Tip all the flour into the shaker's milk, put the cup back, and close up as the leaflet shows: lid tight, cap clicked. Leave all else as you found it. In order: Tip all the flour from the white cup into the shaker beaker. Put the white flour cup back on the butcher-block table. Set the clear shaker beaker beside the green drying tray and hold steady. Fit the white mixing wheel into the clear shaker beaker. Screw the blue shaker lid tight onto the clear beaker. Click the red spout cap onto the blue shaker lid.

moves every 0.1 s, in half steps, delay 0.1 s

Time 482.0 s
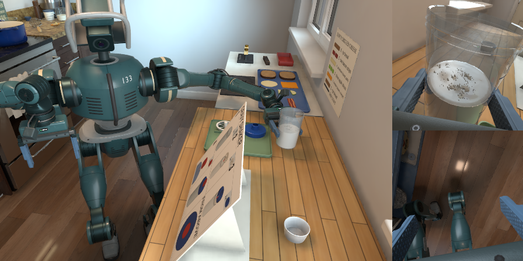C531 R399623414500600500407500463110e325582421 L580635468514521403401500485077e524624578

L404474472498514499500e489490513
L413480477500512500500e492488510
L433488485499508502500e495488507
L457494491499506502500e496494505
L481496495
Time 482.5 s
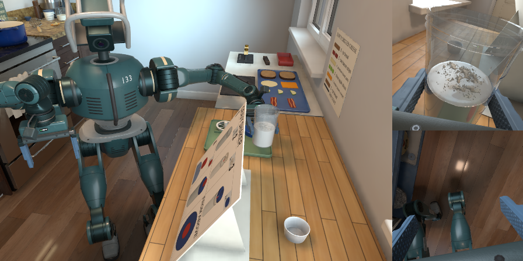C531 R399623414500600500407500463110e325582421 L557629461504521402400500496077e521620582

hold
hold
L500498500
hold
hold
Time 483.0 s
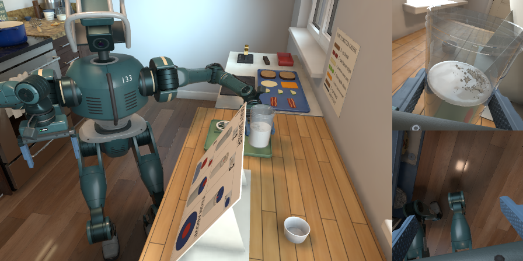C531 R399623414500600500407500463110e325582421 L554629461503521402400500497077e521620582

hold
hold
hold
hold
hold
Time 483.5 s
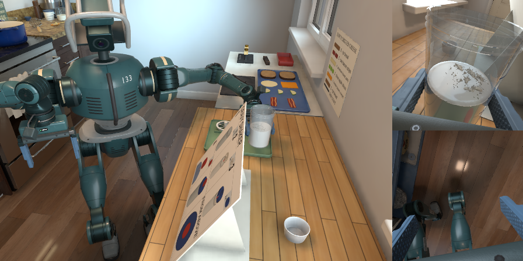C531 R399623414500600500407500463110e325582421 L554629461503521402400500497077e521619582

hold
hold
B499501504
B498503511
B496505521
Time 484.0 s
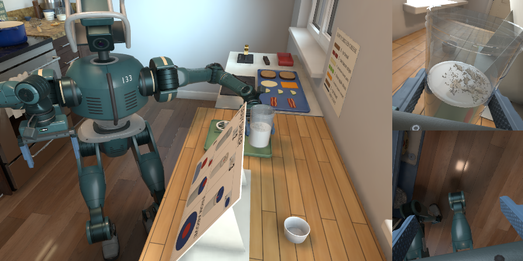C531 R399623414500600500407500463110e326582421 L554629461503521402400500497077e521619583

B495507531
B493509540
B492511547
B490513555
B489514561
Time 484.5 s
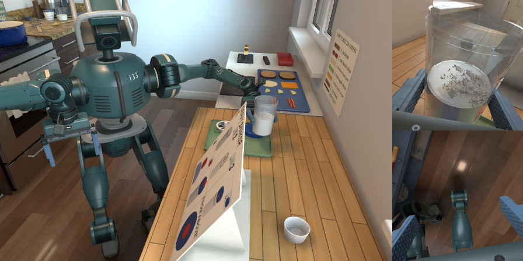C531 R415623418500600500412500452110e341582415 L563629484515521403401500484077e515619600

B488515567
B488516573
B487516577
B486517579
B486518579
